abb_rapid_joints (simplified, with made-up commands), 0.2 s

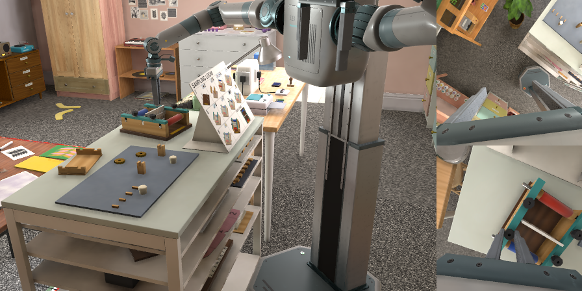R joints 14 88 -35 85 -90 69 -152, 418 -720 109, 0 1 -100, 53 85 1, 27. L joints 120 76 -82 123 -61 116 -125, 384 418 496, 0 0 -100, 0 -100 0, 128. Torso joints 855. Base. Camera 1022 1210 698, -40 -84 -38, -90 44 -2
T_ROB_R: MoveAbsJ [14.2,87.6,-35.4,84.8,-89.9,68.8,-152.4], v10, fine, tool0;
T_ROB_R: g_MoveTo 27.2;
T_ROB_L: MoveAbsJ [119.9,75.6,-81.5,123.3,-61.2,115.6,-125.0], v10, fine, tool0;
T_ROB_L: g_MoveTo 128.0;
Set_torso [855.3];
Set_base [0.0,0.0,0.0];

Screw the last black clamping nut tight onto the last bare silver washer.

T_ROB_R: MoveAbsJ [14.0,87.7,-35.4,84.9,-89.7,68.3,-121.9], v10, fine, tool0;
T_ROB_R: g_MoveTo 0.4;
Set_base [-0.1,-0.1,0.0];
